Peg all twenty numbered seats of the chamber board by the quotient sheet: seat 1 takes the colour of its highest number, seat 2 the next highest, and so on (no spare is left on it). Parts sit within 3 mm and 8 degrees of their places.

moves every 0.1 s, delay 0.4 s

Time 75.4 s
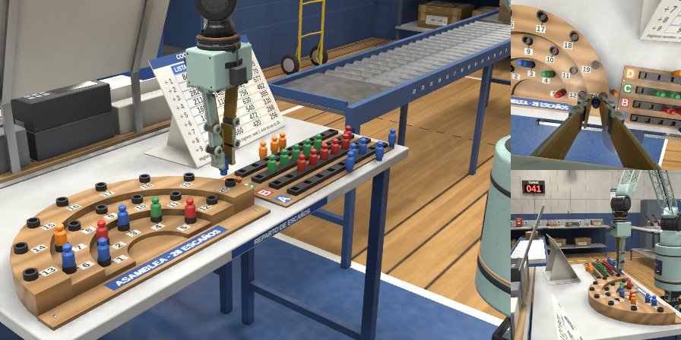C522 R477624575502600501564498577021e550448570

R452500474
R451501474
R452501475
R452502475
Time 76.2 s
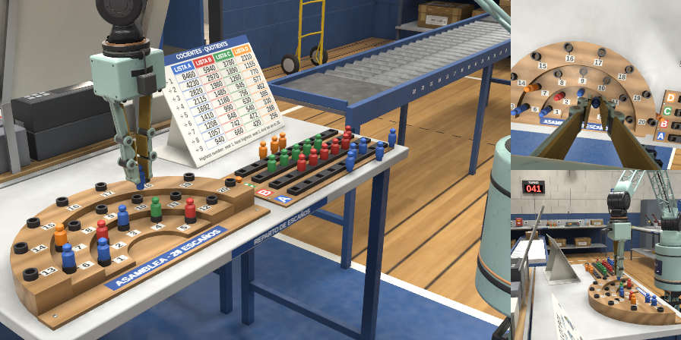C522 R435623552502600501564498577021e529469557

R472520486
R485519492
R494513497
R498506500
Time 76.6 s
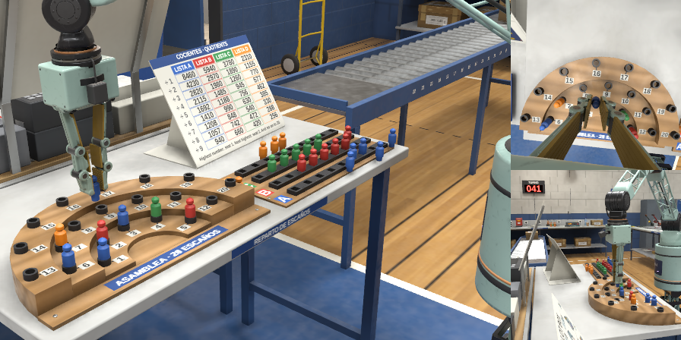C522 R415625540503600501564498577021e517486551

hold
R501500500
hold
R500501500
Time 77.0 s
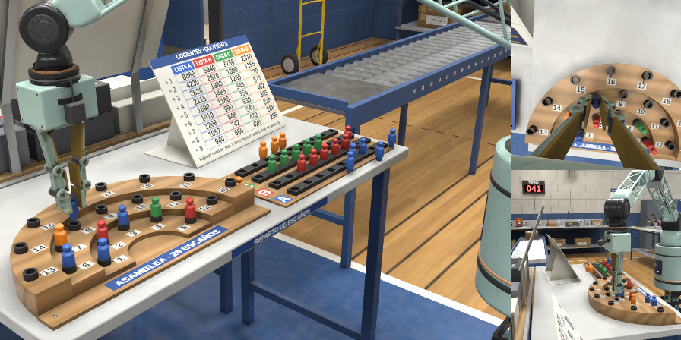C522 R407632536501600500564499577021e512496549

R500503499
R500505499
R500505500
R500504500
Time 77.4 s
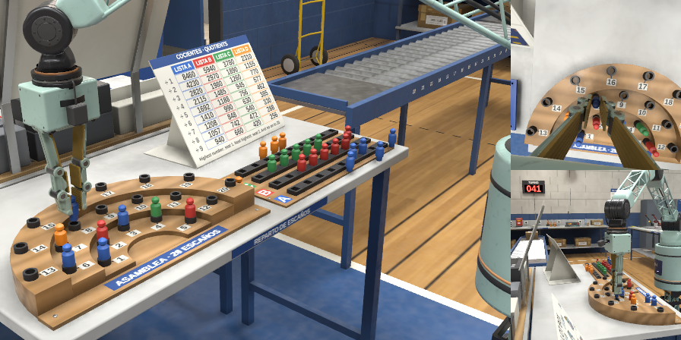C522 R407632536500600500564500577021e512495549

R500504500
R500505500
R500505500
R500504500
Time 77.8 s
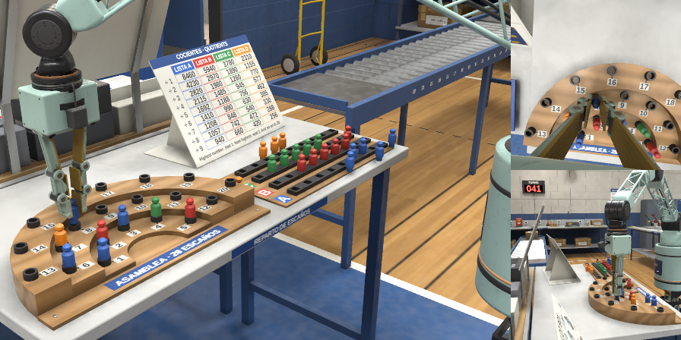C522 R407634536500600500564500577021e512496549

R500504500
R500504500
hold
hold
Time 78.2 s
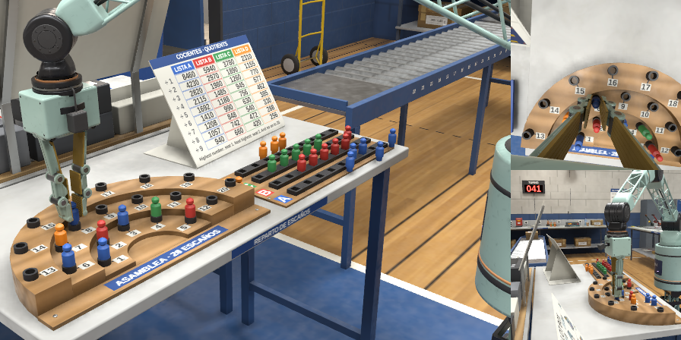C522 R407636536500600500564500577021e511497549

R500501500500500500513
hold
hold
hold
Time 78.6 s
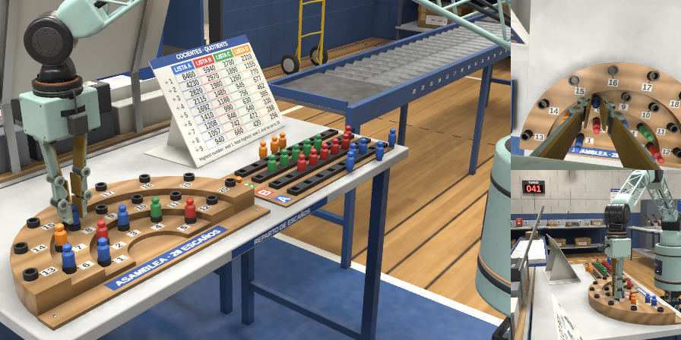C522 R407637536500600500564500577021e511497549

hold
R500500500
R500496500
R500489500
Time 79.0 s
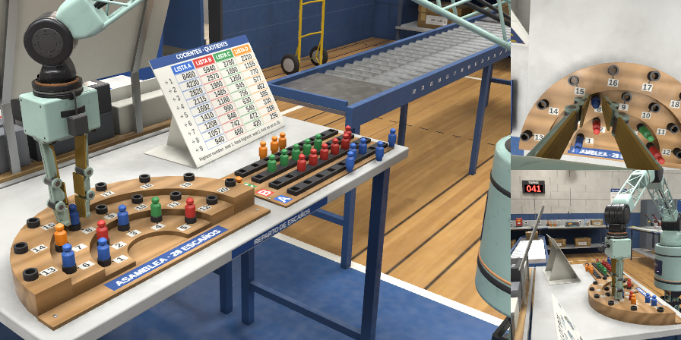C522 R407637536500600500564500577034e511497549

R501478501
R504467503
R513468509
R526480518
R536493526
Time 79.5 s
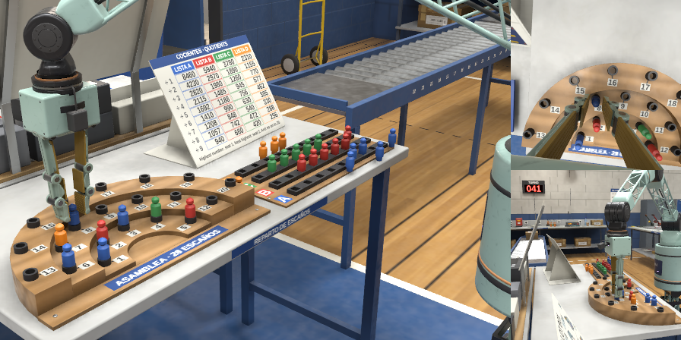C522 R407634536500600500564500577034e511496549

R542499531
R545501533
R546502533
R546502533
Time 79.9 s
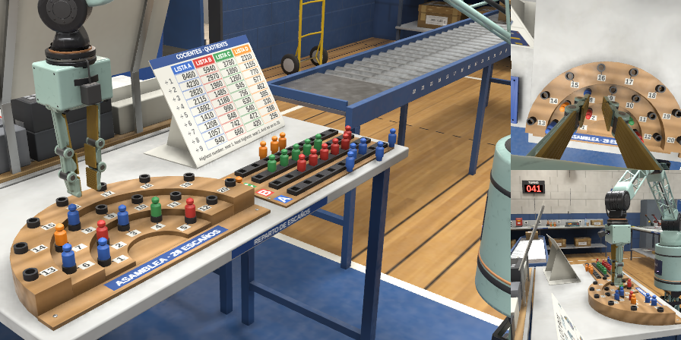C522 R415623542499600500564501577034e518485551

R545502532
R545503532
R545502532
R545502533
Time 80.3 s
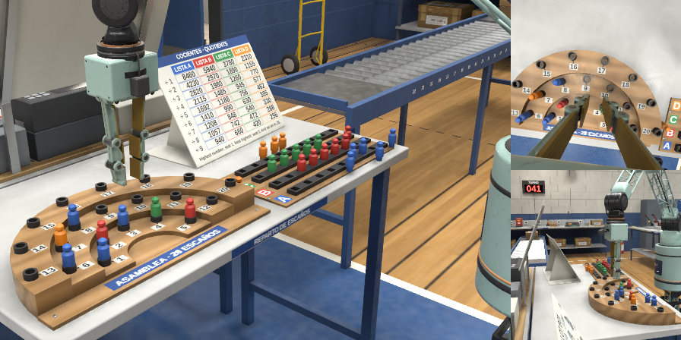C522 R435624556498600499564502577034e529469560

R545503533
R545503533
R545503533
R546502533
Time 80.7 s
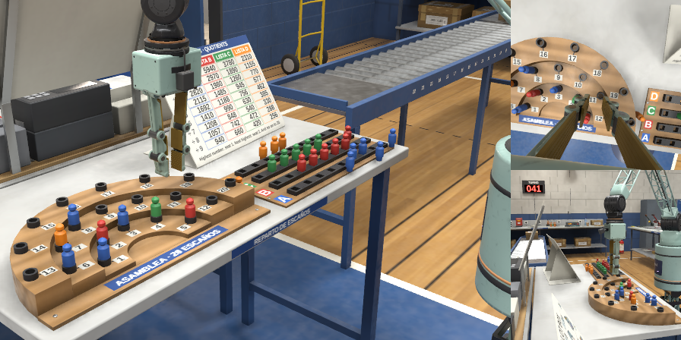C522 R454625570498600499564502577034e538458568

R545502533
R545503532
R545503532
R545503533
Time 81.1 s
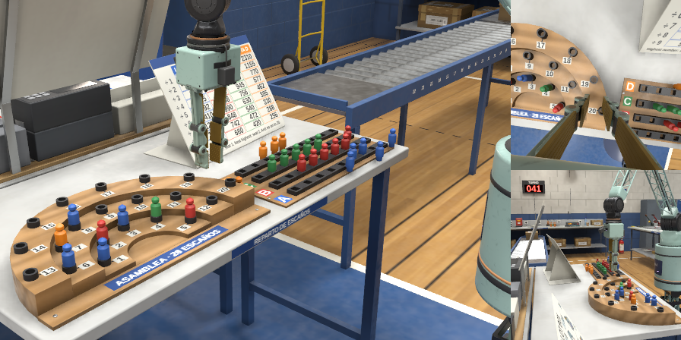C522 R474626585498600499564502577034e547450576

R545503533
R545503532
R545503533
R543503532
